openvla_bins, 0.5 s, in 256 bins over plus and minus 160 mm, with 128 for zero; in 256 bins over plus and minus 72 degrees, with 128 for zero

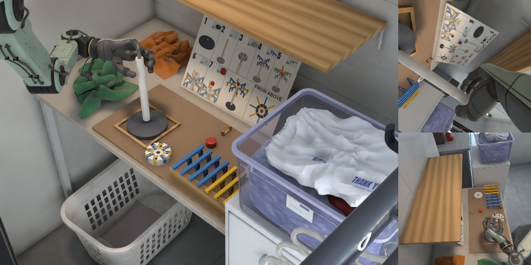R -184 -196 1976, 56 56 -61, 83 -40 38, 42, tips 19 25 148, 30 87 150, 8 87 149, -14 49 79. Camera 1437, -3 -73 -68

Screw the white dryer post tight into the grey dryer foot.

127 110 112 128 128 128 94 128 128 128 128 128 128 128 128 128 128 128 128
